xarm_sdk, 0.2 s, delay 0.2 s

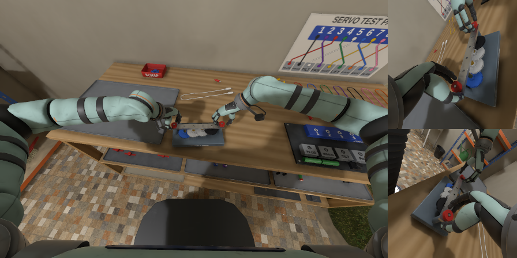R 478 -118 100, 0 -2 -100, 8 100 -2, 34, tips 13 16 105, 20 62 105, 5 62 105. L 467 92 101, -1 1 -100, -81 59 2, 33, tips 13 -17 105, 20 -62 106, 5 -63 106. Base. Head 1 48. Camera 140 1 548, 56 1 -83, 1 -100 0
right.set_servo_cartesian([477.7, -117.7, 99.7, -179.1, 0.1, 175.5])
right.set_gripper_position(353)
right.move_thumb(12.6, 16.1, 104.6)
right.move_index(20.2, 62.2, 105.4)
right.move_middle(5.5, 62.2, 105.0)
left.set_servo_cartesian([466.9, 91.9, 100.6, 179.1, -0.2, -126.2])
left.set_gripper_position(351)
left.move_thumb(12.8, -16.6, 104.6)
left.move_index(19.7, -62.5, 105.7)
left.move_middle(5.3, -62.5, 105.7)
base.move(0.0, 0.0, 0.0)
head.move(0.8, 48.0)

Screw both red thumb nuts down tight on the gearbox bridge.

right.set_servo_cartesian([478.3, -116.5, 100.8, -179.6, -0.2, 226.1])
right.set_gripper_position(289)
right.move_thumb(12.6, 22.1, 104.6)
right.move_index(20.2, 57.2, 105.4)
right.move_middle(5.5, 57.2, 105.0)
left.set_servo_cartesian([468.1, 91.4, 100.6, 179.8, 0.2, -75.7])
left.set_gripper_position(282)
left.move_thumb(12.8, -22.6, 104.6)
left.move_index(19.7, -56.4, 105.7)
left.move_middle(5.3, -56.5, 105.7)
base.move(-0.1, -0.1, 0.0)
